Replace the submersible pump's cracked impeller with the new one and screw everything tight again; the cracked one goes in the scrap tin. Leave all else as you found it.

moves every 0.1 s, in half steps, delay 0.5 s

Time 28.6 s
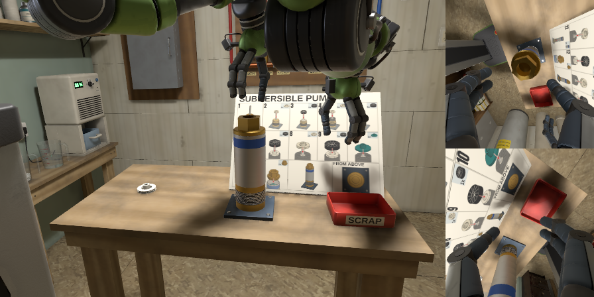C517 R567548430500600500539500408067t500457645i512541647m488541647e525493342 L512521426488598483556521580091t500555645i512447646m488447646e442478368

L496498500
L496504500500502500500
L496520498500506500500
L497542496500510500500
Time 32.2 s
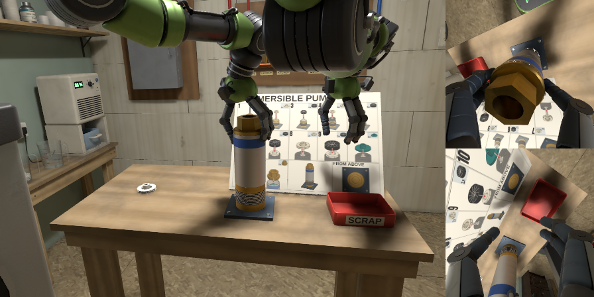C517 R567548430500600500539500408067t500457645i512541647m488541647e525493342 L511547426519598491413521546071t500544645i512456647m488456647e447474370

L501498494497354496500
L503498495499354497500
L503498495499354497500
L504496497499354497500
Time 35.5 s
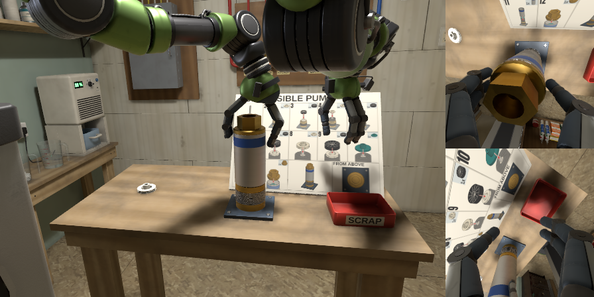C517 R567548430500600500539500408067t500457645i512541647m488541647e525493342 L511546425480598508591522464087t500553645i512448647m488448647e441478370

L493496496499644502500
L492496498500644500500
L494496499500646500500
L494496499499646502500
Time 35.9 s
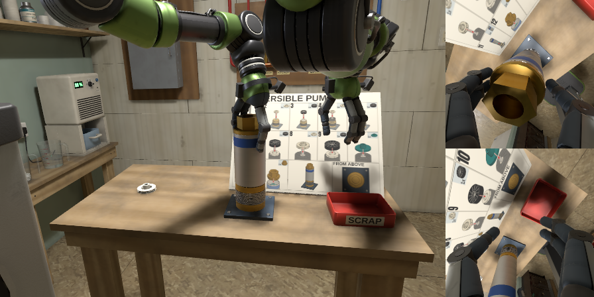C517 R567548430500600500539500408067t500457645i512541647m488541647e525493342 L511546425496598521518521404087t500553645i512448647m488448647e446472374

L496498500499646502500
L496498500501646503500
L495498502502646501500
L496498500502646501500
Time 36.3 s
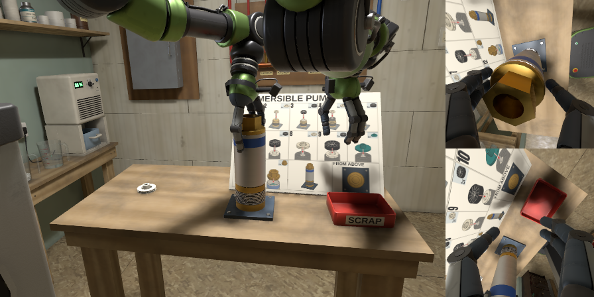C517 R567548430500600500539500408067t500457645i512541647m488541647e525493342 L511546426512598518446522419087t500553645i512448647m488448647e448470375

L497498501502646501500
L499498502502646501500
L499498502502646501500
L500498500502644501500
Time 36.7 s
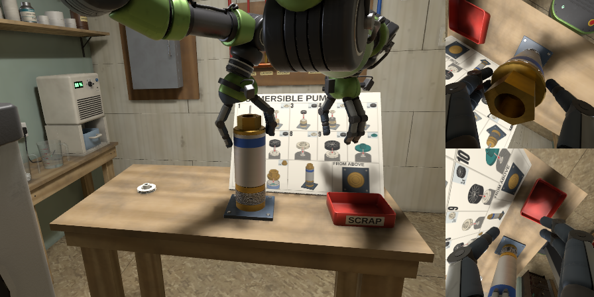C517 R567548430500600500539500408067t500457645i512541647m488541647e525493342 L511546426521598502403521491087t500553645i512448647m488448647e450469374

L501498498502644501500
L501498498501644498500
L503496499501642498500
L500498500501628498500
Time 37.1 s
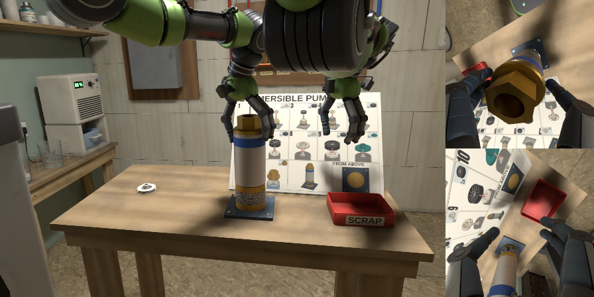C517 R567548430500600500539500408067t500457645i512541647m488541647e525493342 L511546426515598485432522570087t500553645i512448647m488448647e447474370

L500496500504604497500
L498498499504566497500
L498498499501532498500
hold
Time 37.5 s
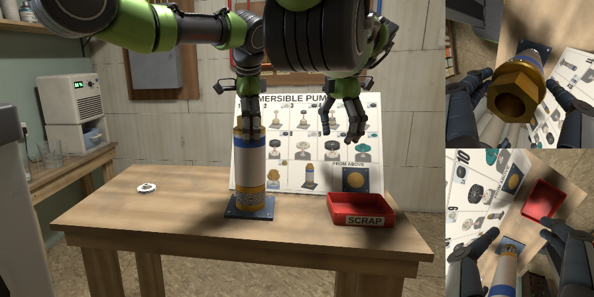C517 R567548430500600500539500408067t500457645i512541647m488541647e525493342 L511546426497598478511522597087t500553645i512448647m488448647e444478368

hold
hold
L496498498500496500500t500494501i500504500m500504500
L496498498500494500500t500487501i500512500m500511500
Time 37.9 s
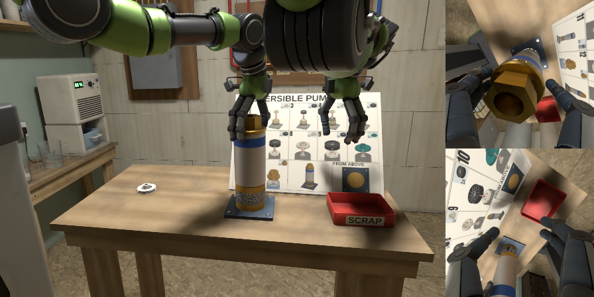C517 R567548430500600500539500408067t500457645i512541647m488541647e525493342 L512546426487598485563520575087t500553645i512448647m488448647e441480367

L496498498500492500500t500487500m500511500
L496498498500486500500t500489500i500512500m500511500
L496498498500462500500t500498500i500502500m500501500
L495498497500432500500t500493500i500505500m500505500
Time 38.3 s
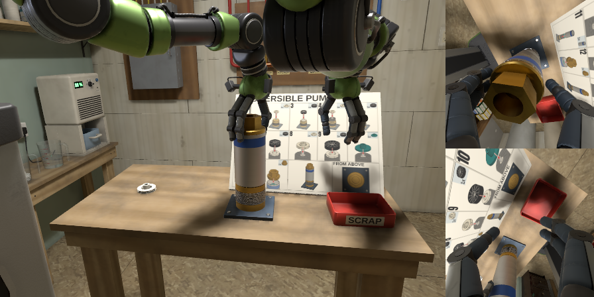C517 R567548430500600500539500408067t500457645i512541647m488541647e525493342 L512546426487598484564521574086t500552645i512449647m488449647e441480367

L494498499500398500500t500487498i500509499m500509499
L492500498500374500500t500485498i500510499m500510499
L492498498500360500500t500484498i500510499m500510499
L493498496501356503500
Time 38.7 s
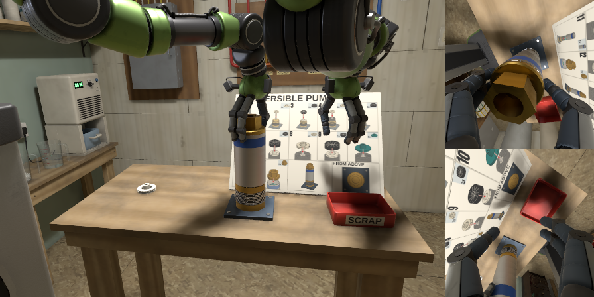C517 R567548430500600500539500408067t500457645i512541647m488541647e525493342 L512546426488598483559521578073t500545646i512455647m488455647e441480367

L494498495501354503500t500485499
L492498494499354502500
L495498493500354500500
L495498493499354502500
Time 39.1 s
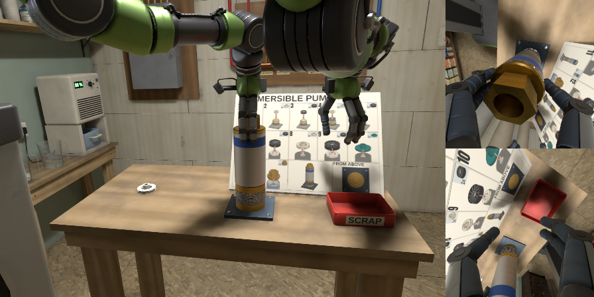C517 R567548430500600500539500408067t500457645i512541647m488541647e525493342 L511546426500598479502521598073t500545645i512455647m488455647e442479367

L496498491499354502500
L497498492497354501500
L497498492498356499500
L499496493498356499500
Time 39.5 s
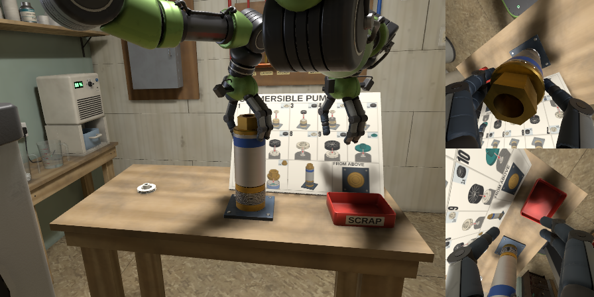C517 R567548430500600500539500408067t500457645i512541647m488541647e525493342 L511546426517598487426521563072t500545645i512455646m488455647e446475369

L501498494498354499500
L501498494498354499500
L503498495498354499500
L502498496500354500500
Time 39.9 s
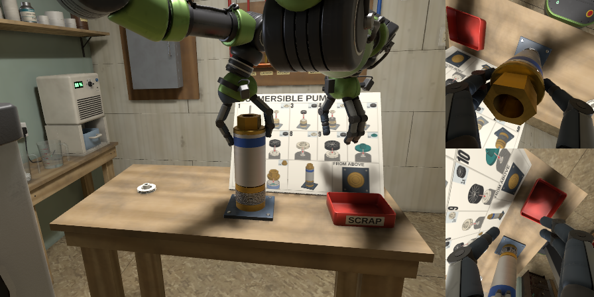C517 R567548430500600500539500408067t500457645i512541647m488541647e525493342 L511546426520598505404521482072t500545645i512455646m488455647e449470373

L504498497500354500500
L503498499501354498500
L503498499501354498500
L502498501501354498500
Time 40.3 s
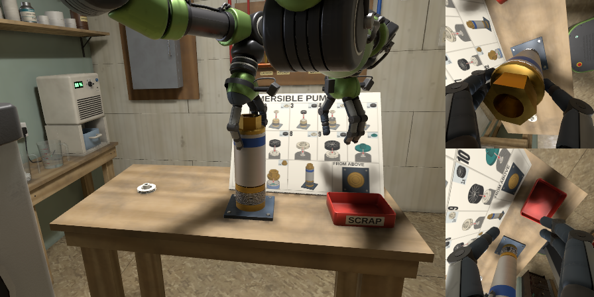C517 R567548430500600500539500408067t500457645i512541647m488541647e525493342 L511546425510598519453521414072t500545645i512455646m488455647e449469375

L501498503501354498500
L499498502501354498500
L499498502501356498500
L497498501503358499500
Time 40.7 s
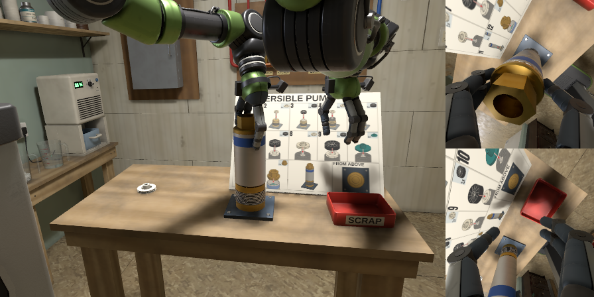C517 R567548430500600500539500408067t500457645i512541647m488541647e525493342 L512545425491598519537521410072t500545645i512455646m488455647e446472374

L497498501503374499500
L497498501503396499500
L497498501501434498500
hold
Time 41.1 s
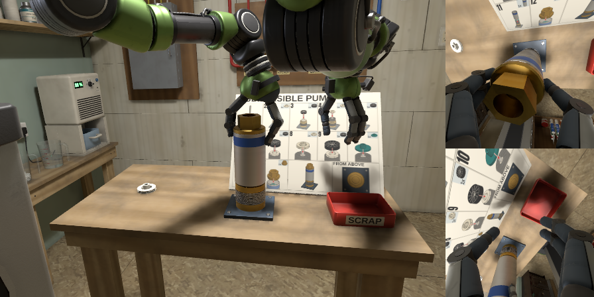C517 R567548430500600500539500408067t500457645i512541647m488541647e525493342 L512545426479598505594521472072t500545645i512455646m488455647e442477371

L499498497500490500500
hold
hold
L497498496502502501500t500490499i500509500m500508500
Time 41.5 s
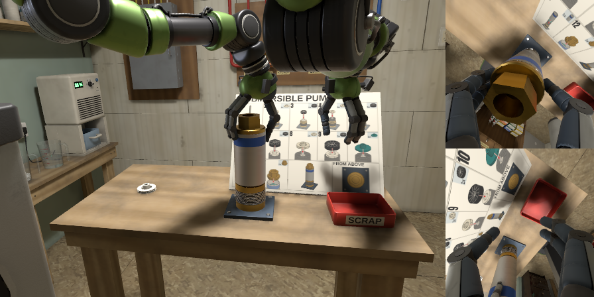C517 R567548430500600500539500408067t500457645i512541647m488541647e525493342 L512545426482598490587520545072t500544645i512455646m488455647e440480368

L497498496502504501500t500497500i500503500m500503500
L497498496500508500500t500501500i500499500m500499500
L497498496500514500500t500502500i500498500m500498500
L497498496500538500500t500503500i500497500m500497500
L497498496500566500500t500504500i500496500m500495500
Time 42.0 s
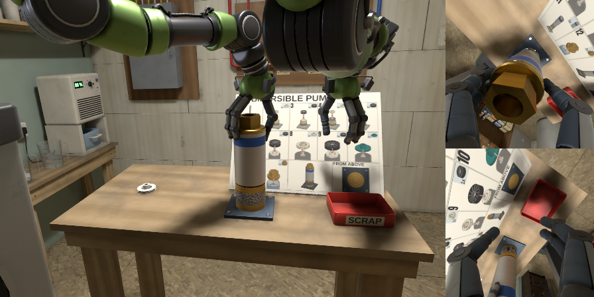C517 R567548430500600500539500408067t500457645i512541647m488541647e525493342 L512545426483598489585520549072t500544645i512455646m488455646e440480368

L497498496500600500500t500507500i500495500
L496498494500622500500t500505500i500497500
L496498494500634500500
L496498494498638499500
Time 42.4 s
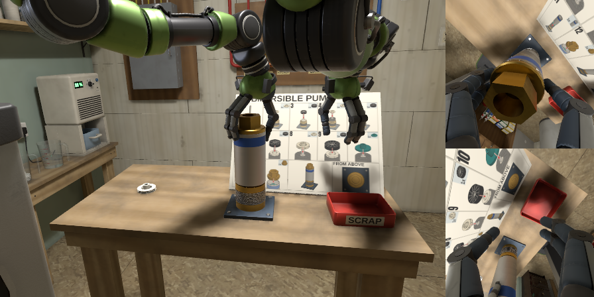C517 R567548430500600500539500408067t500457645i512541647m488541647e525493342 L512545426482598491588520544076t500546645i512453646m488453646e440480368

L497498496498640499500
L496498495498640499500
L496496495498640499500
L494498495498638499500
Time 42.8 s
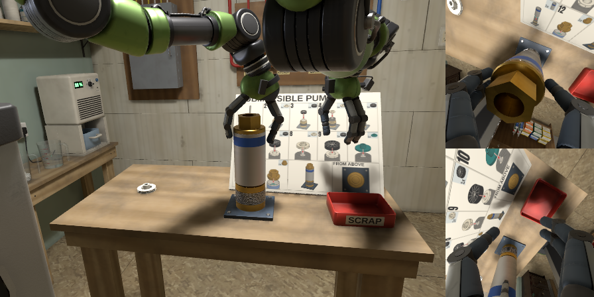C517 R567548430500600500539500408067t500457645i512541647m488541647e525493342 L512545425479598503597521486086t500552645i512449646m488449647e441478370

L496496495498638499500
L493498496499638502500
L494496499499640502500
L492498498499640502500
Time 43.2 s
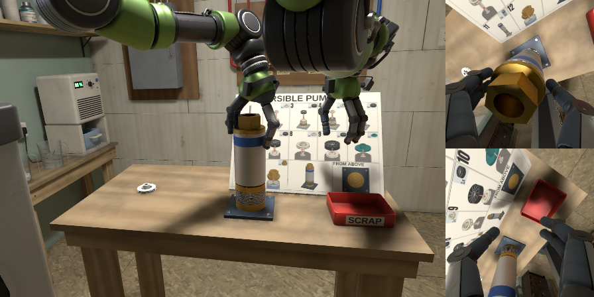C517 R567548430500600500539500408067t500457645i512541647m488541647e525493342 L511545425487598517561521424087t500553645i512449646m488449647e443475372

L494498499499640502500
L494498499500638500500
L496498500500638500500
L496498500500640500500
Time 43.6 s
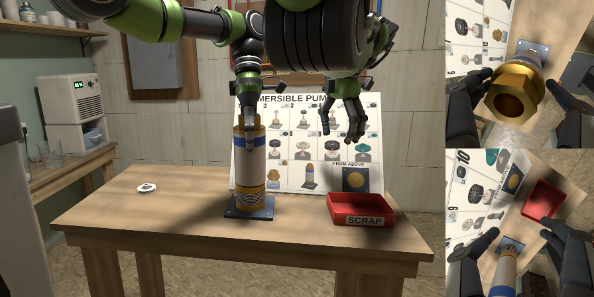C517 R567548430500600500539500408067t500457645i512541647m488541647e525493342 L511545425504598521483521404087t500553645i512449646m488449647e447471375

L496498500501640503500
L497498501502640501500
L499498502502640501500
L497498501502640501500
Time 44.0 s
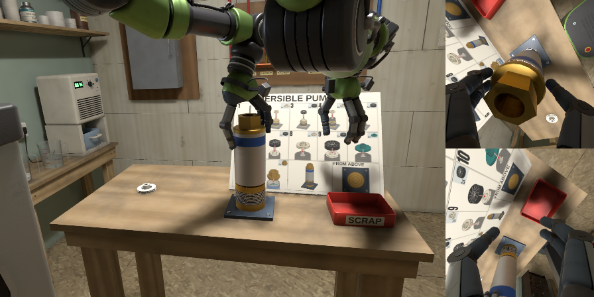C517 R567548430500600500539500408067t500457645i512541647m488541647e525493342 L511545426519598509412521458087t500553645i512449646m488449647e450470374

L499496502502640501500
L500498500502640501500
L500498500503638499500
L501500498501636498500
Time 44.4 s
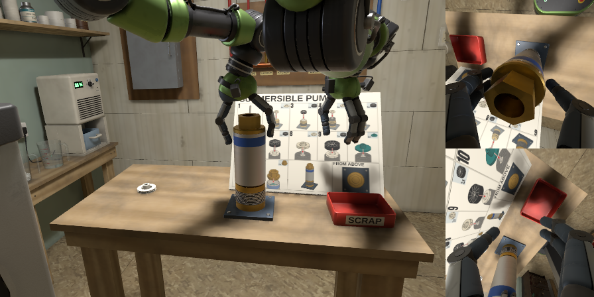C517 R567548430500600500539500408067t500457645i512541647m488541647e525493342 L511545426520598493407521529087t500553645i512449646m488449647e449472372

L500498500501622498500
L500498500501602498500
L498498499503566499500
L498498499
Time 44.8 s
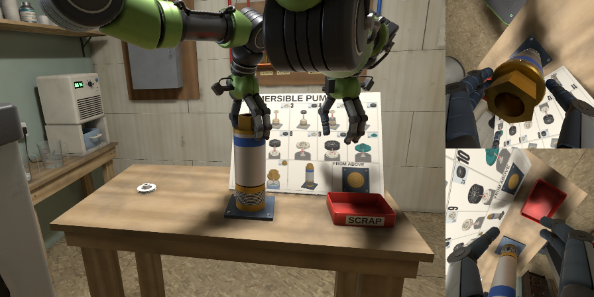C517 R567548430500600500539500408067t500457645i512541647m488541647e525493342 L511545426508598480461521590087t500553645i512449646m488449647e445476369

hold
hold
hold
L496498498498498499500t500495500i500505500m500504500
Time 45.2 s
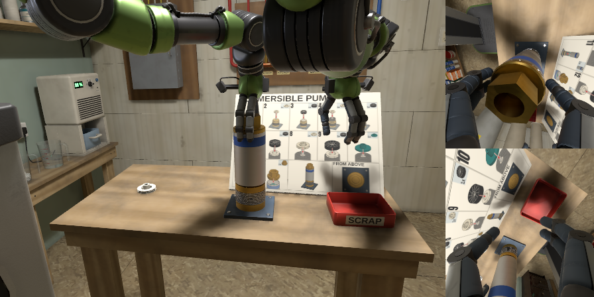C517 R567548430500600500539500408067t500457645i512541647m488541647e525493342 L512545426492598480534522592087t500553645i512449646m488449647e442479367

L496498498498494499500t500487500i500512500m500512500
L496498498500492500500i500512500m500512500
L496498498500486500500t500488500i500512500m500512500
L496498498500462500500t500497500i500503500m500502500
L495498497500432500500t500492500i500506500m500506500
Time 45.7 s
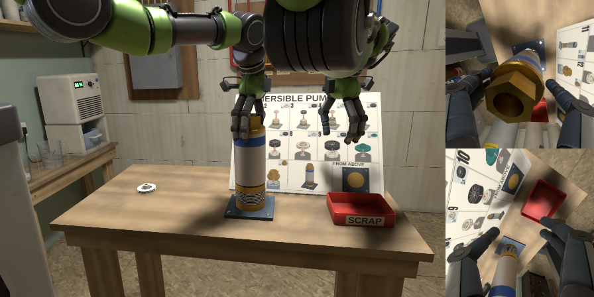C517 R567548430500600500539500408067t500457645i512541647m488541647e525493342 L512545426490598482546520586087t500553645i512449646m488449647e441479367

L494498499500400500500t500486499i500510500m500509500
L492498498500378500500i500510499m500510499
L493498496500366500500t500484498i500511499m500511499
L493498496502362501500
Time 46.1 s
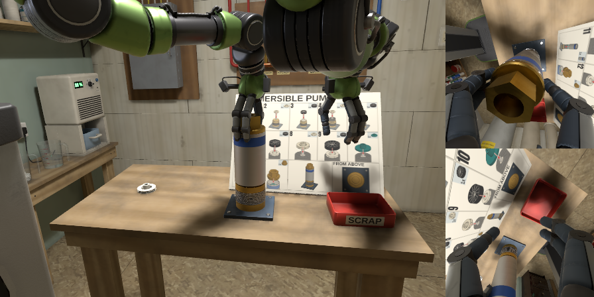C517 R567548430500600500539500408067t500457645i512541647m488541647e525493342 L511545426491598481542521588074t500546645i512455647m488455647e441479367

L494498495501360503500
L494498495499360502500t500485499
L495498493499360502500
L495498493500362500500
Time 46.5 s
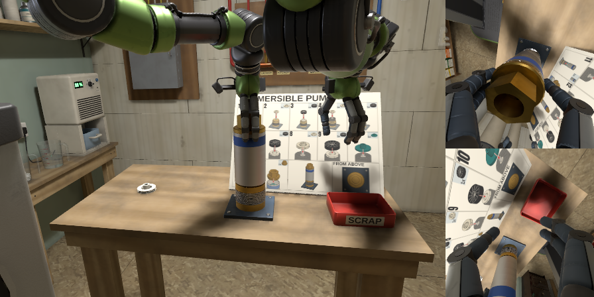C517 R567548430500600500539500408067t500457645i512541647m488541647e525493342 L511545426502598479492521597073t500545645i512456647m488456647e443478367

L496498494500362500500
L497496492498362499500
L499496493498360499500
L499498493498360499500
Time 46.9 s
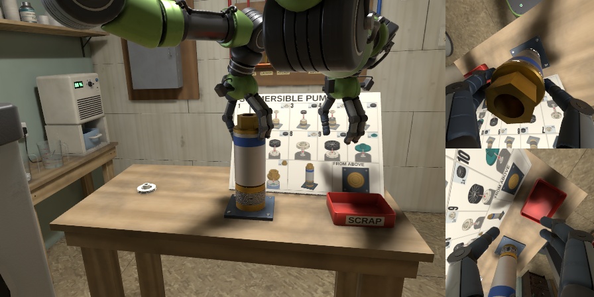C517 R567548430500600500539500408067t500457645i512541647m488541647e525493342 L511545426517598488422521558072t500545645i512456647m488456647e447474370

L501498494498360499500
L501496494498360499500
L500496496498360499500
L502498496498360499500
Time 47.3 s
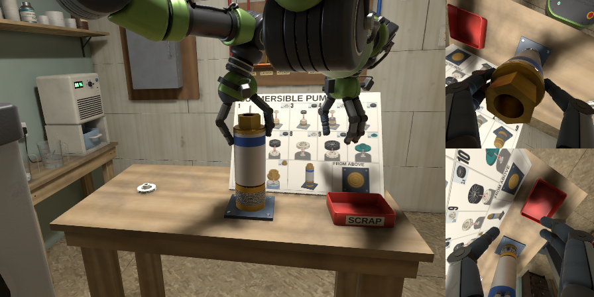C517 R567548430500600500539500408067t500457645i512541647m488541647e525493342 L511545426521598505404521480072t500545645i512456647m488456647e449470373

L502498496500360500500
L501498498500360500500
L501498498501360498500
L502498501501360498500
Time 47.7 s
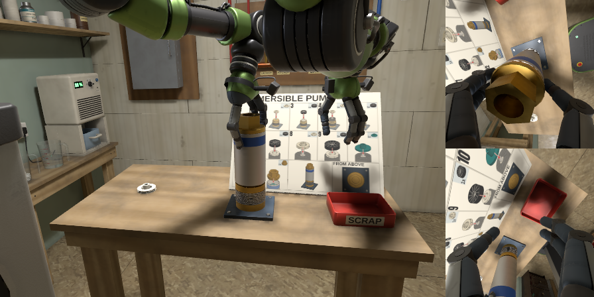C517 R567548430500600500539500408067t500457645i512541647m488541647e525493342 L511545425508598520462521410072t500545645i512456647m488456647e448470375

L500498500501360498500
L499498502501362498500
L499498502501362498500
L499498502501364498500
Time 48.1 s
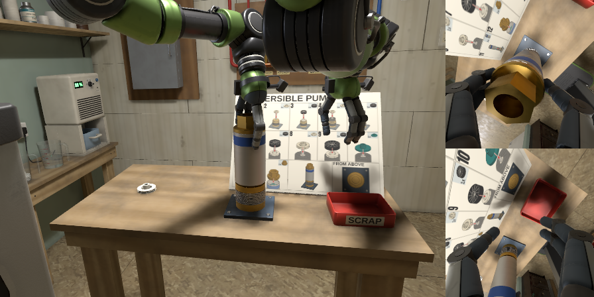C517 R567548430500600500539500408067t500457645i512541647m488541647e525493342 L511545425492598520533521408072t500545645i512456646m488455647e446473374

L497498501503376499500
L497498501503398499500
L498498499502434501500
L498498499500468500500
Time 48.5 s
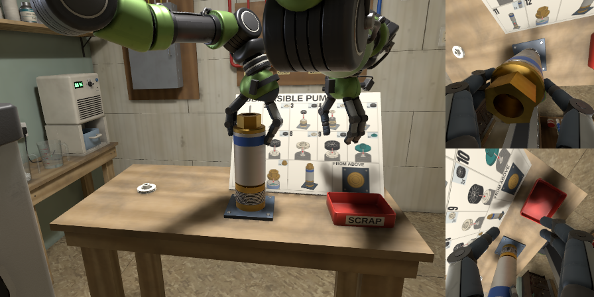C517 R567548430500600500539500408067t500457645i512541647m488541647e525493342 L512545426480598507591521464072t500545645i512456646m488456647e442477371

hold
hold
hold
L497498496502502501500t500489500i500509500m500508500
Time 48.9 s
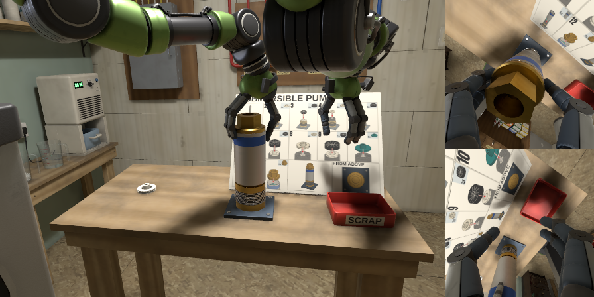C517 R567548430500600500539500408067t500457645i512541647m488541647e525493342 L512545426481598492591521537072t500545645i512456646m488456647e440480368

L497498496500504500500t500496500i500503500m500503500
L497498496501508498500t500501500i500499500m500499500
L497498496501514498500t500502500i500498500m500498500
L497498496502538496500t500503500i500497500m500497500
L496498495502566492500t500504500i500496500m500496500
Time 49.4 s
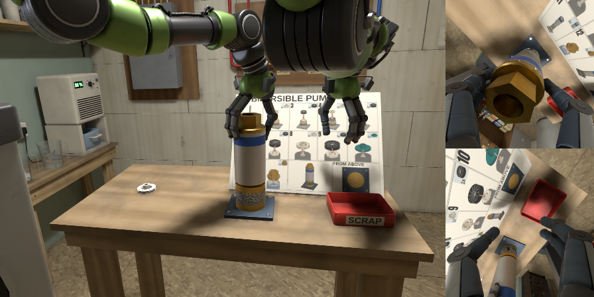C517 R567548430500600500539500408067t500457645i512541647m488541647e525493342 L512545426482598489585521549072t500545645i512455646m488455647e440480368

L496498495502592487500t500506500i500495500m500495500
L496498495500606487500
L496498495498614486500t500503500i500498500
L497496496497618485500
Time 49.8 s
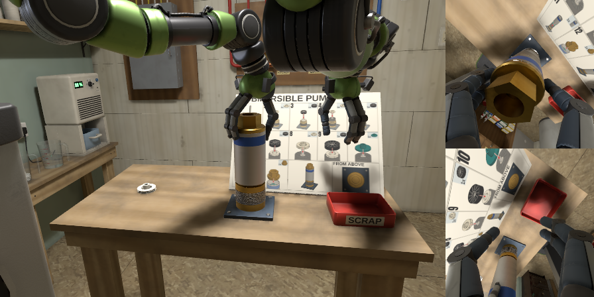C517 R567548430500600500539500408067t500457645i512541647m488541647e525493342 L512545426482598491587520546076t500547645i512454646m488454647e440480367

L496496498492618485500
L498496499491616486500
L496498500490608488500
L496496498489594490500
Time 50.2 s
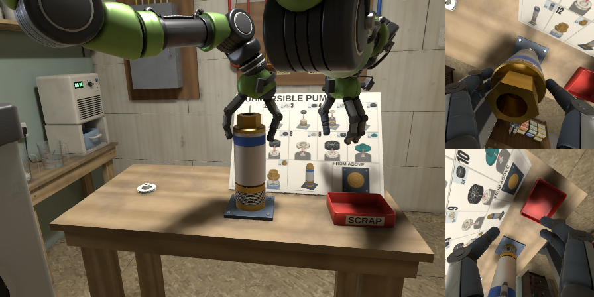C517 R567548430500600500539500408067t500457645i512541647m488541647e525493342 L512545425485599500599515500086t500552645i512449647m488449647e438481368

L496496498491562495500
L497496496495532497500
hold
L495496497500502500500
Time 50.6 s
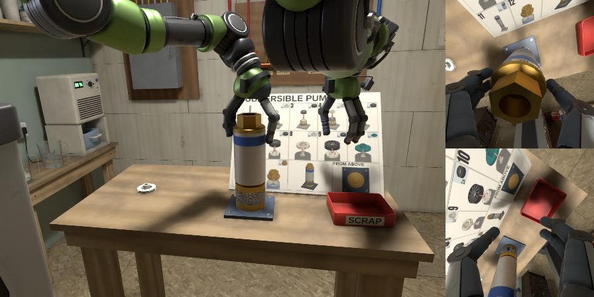C517 R567548430500600500539500408067t500457645i512541647m488541647e525493342 L511545425495600504575506434087t500553645i512449647m488449647e440476374

hold
L496498498
hold
hold
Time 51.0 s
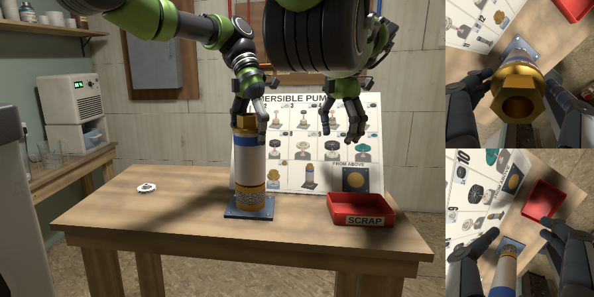C517 R567548430500600500539500408067t500457645i512541647m488541647e525493342 L512545425500600500540500408087t500553645i512449647m488449647e445467381

L496498498500498500500t500495500i500504500m500504500
L496498498500494500500t500487500i500512500m500512500
L496498498500492500500i500512500m500512500
L497498496500486500500t500488500i500512500m500512500
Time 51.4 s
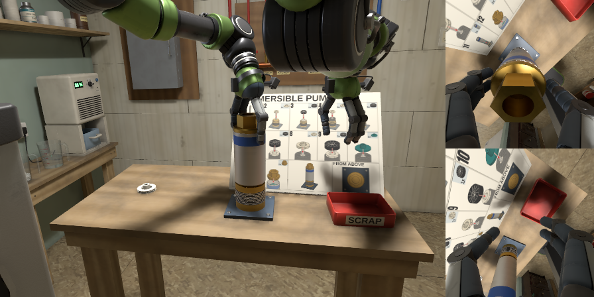C517 R567548430500600500539500408067t500457645i512541647m488541647e525493342 L511545425500600500539500408087t500553645i512449647m488449647e446467381

L497498496500462500500t500495500i500503500m500504500
L497498496500434500500t500484498i500512499m500512499
L497498496501406498500t500473494i500520497m500521497
L496498498503388499500t500470494i500523497m500524497
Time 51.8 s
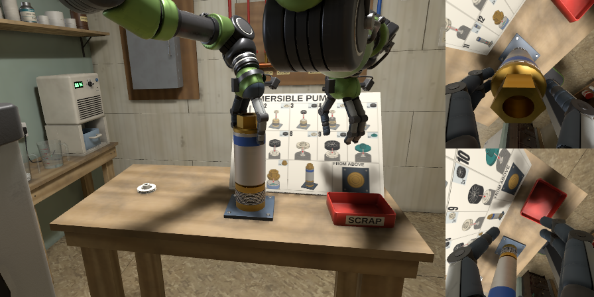C517 R567548430500600500539500408067t500457645i512541647m488541647e525493342 L512545425500600499540500409079t500548645i512452647m488452647e445467381

L496496498501378498500t500469493i500525496m500525496
L496496498500376500500
L496496498501376498500
L496496498501378498500
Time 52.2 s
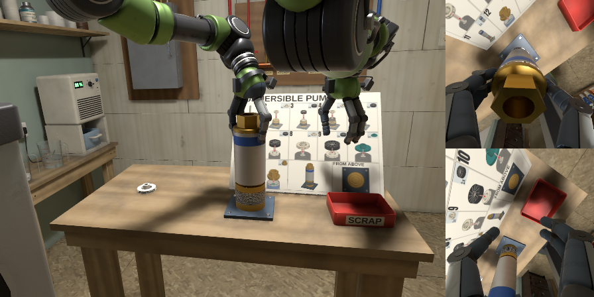C517 R567548430500600500539500408067t500457645i512541647m488541647e525493342 L512545426500600499558500419071t500544645i512456647m488456647e442472379

L496496498503394499500
L497496496503416499500
L497492496503450499500
L499488497
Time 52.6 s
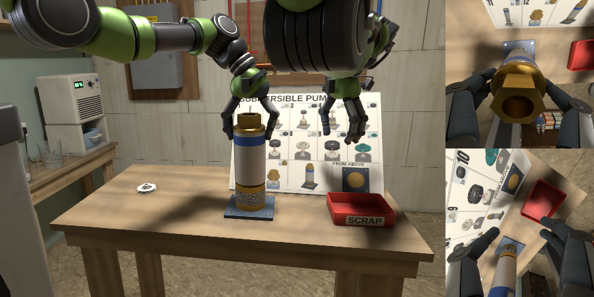C517 R567548430500600500539500408067t500457645i512541647m488541647e525493342 L512545426499600500597501476069t500543645i512456647m488456647e434483369

L498480499502492501500
L498472499
L498472499
hold
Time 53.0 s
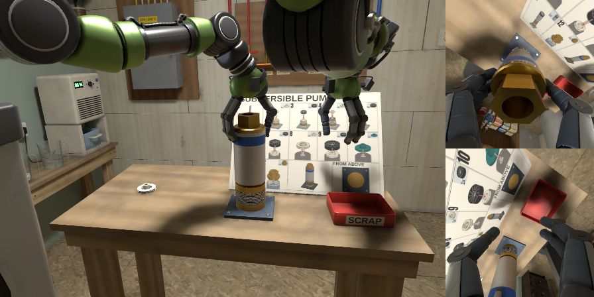C517 R567548430500600500539500408067t500457645i512541647m488541647e525493342 L511545426500600499592500540069t500543645i512456646m488456647e430488361

L498482499
hold
L498486499
hold
